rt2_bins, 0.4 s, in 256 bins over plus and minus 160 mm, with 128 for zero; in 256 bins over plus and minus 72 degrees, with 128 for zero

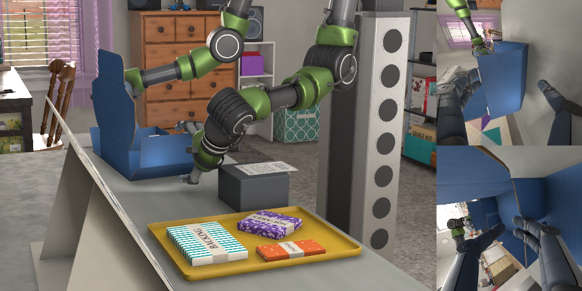R 534 -123 88, 12 82 -56, -8 -56 -83, 12, tips 0 -15 146, 12 14 147, -12 14 147. L 495 185 78, 7 -96 -27, 12 28 -95, 97, tips 0 58 145, 12 -56 147, -12 -56 147. Base. Camera 1028 1551 454, -40 -88 -24, -91 41 1

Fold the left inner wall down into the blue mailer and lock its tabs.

0 128 128 128 128 128 128 205 128 128 128 128 128 128 128 128 128 128 100 137 118 127 126 57 128 128 128 128 128 128 128 128 128 128 128 128
